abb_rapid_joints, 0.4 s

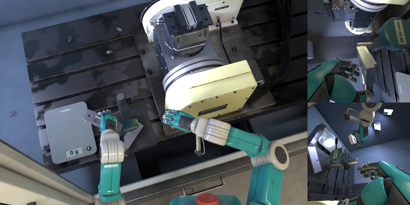R joints 67 42 -44 119 62 -71 0, 384 -58 267, 41 6 -91, 48 83 27, 57, tips 10 -3 82, 13 64 82, 3 65 82, -8 65 80, -19 66 69. L joints 46 13 -13 106 9 -88 -28, 457 150 233, 44 42 -79, -81 56 -16, 32, tips 9 -11 82, 14 -53 83, 2 -53 83, -8 -47 80, -18 -48 72. Torso joints 391. Camera 108 91 1200, 36 -11 -93, -28 -96 0
T_ROB_R: MoveAbsJ [66.9,42.1,-43.9,118.5,62.2,-70.9,-0.1], vmax, fine, tool0;
T_ROB_R: g_MoveTo 57.1;
T_ROB_R: Set_thumb [10.0,-2.6,81.9];
T_ROB_R: Set_index [13.4,64.3,82.1];
T_ROB_R: Set_middle [3.1,64.6,82.4];
T_ROB_R: Set_ring [-8.2,65.2,80.4];
T_ROB_R: Set_little [-18.8,65.6,69.3];
T_ROB_L: MoveAbsJ [46.3,13.4,-13.4,106.4,9.3,-88.2,-28.0], vmax, fine, tool0;
T_ROB_L: g_MoveTo 32.3;
T_ROB_L: Set_thumb [9.1,-11.1,82.1];
T_ROB_L: Set_index [13.8,-53.3,83.0];
T_ROB_L: Set_middle [1.8,-53.3,83.3];
T_ROB_L: Set_ring [-8.2,-46.6,80.4];
T_ROB_L: Set_little [-18.3,-47.7,72.3];
Set_torso [390.7];

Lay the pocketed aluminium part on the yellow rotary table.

T_ROB_R: Set_thumb [10.1,-2.0,82.1];
T_ROB_R: Set_middle [3.1,64.8,82.4];
T_ROB_R: Set_ring [-8.2,65.4,80.3];
T_ROB_R: Set_little [-18.7,65.7,69.2];
T_ROB_L: MoveAbsJ [44.3,13.4,-14.7,112.5,21.7,-88.0,-35.9], vmax, fine, tool0;
T_ROB_L: g_MoveTo 17.9;
T_ROB_L: Set_thumb [11.1,-36.9,74.1];
T_ROB_L: Set_index [13.0,-34.6,79.0];
T_ROB_L: Set_middle [2.0,-44.4,81.5];
T_ROB_L: Set_ring [-8.2,-47.0,80.4];
T_ROB_L: Set_little [-18.2,-47.6,72.3];
